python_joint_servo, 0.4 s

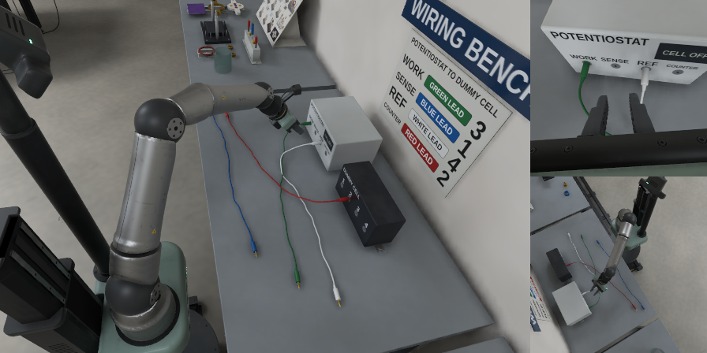R joints -65 32 -24 83 -19 33 49, 564 459 100, 66 15 -74, 22 -98 0, 27. Torso joints 365. Base. Camera 222 -343 796, 19 64 -74, 97 -22 7
arm.servo_j([-1.132, 0.560, -0.424, 1.454, -0.340, 0.568, 0.849])
arm.gripper.move(0.027)
torso.move(0.365)
base.move(0.000, 0.000, 0.000)

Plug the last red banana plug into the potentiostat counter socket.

arm.servo_j([-1.033, 0.446, -0.159, 1.569, -0.284, 0.426, 0.488])
